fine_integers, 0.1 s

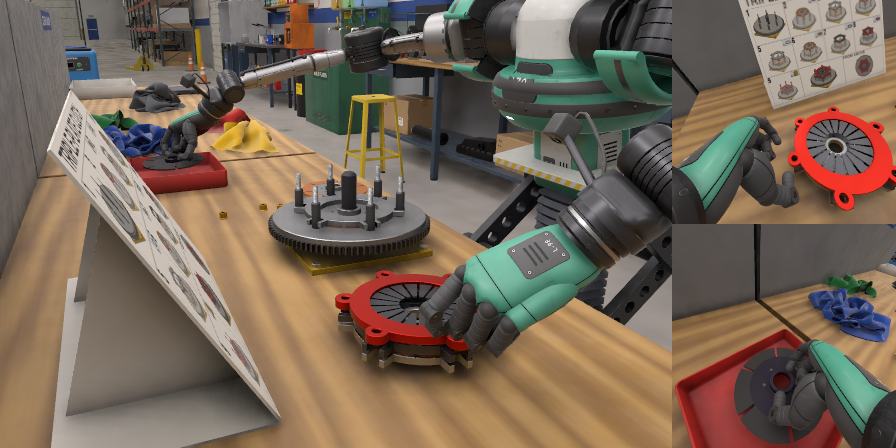R 659 -555 44, 38 22 -90, 49 -87 0, 20, tips 18 23 107, 17 70 108, 6 45 63, -10 43 56, -22 42 51. L 494 407 62, 0 -45 -89, -100 0 0, 27, tips 16 -18 107, 16 -76 108, 6 -43 74, -10 -40 66, -21 -39 60. Base. Camera 796 820 342, -35 -88 -32, -93 37 -1
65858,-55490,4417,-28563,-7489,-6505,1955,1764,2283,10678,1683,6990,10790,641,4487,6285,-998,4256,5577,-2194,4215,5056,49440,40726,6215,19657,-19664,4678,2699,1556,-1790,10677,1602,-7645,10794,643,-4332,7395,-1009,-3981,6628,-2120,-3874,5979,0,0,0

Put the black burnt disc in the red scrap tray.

65817,-55414,2376,-28565,-7490,-6523,449,1869,3393,10274,1899,5855,10283,641,4489,6277,-1048,4208,5635,-2141,4174,5083,49426,40743,6220,19654,-19664,4683,2716,1568,-1780,10709,1565,-7698,10797,645,-4350,7371,-1019,-4008,6562,-2085,-3864,5977,10,-5,-1
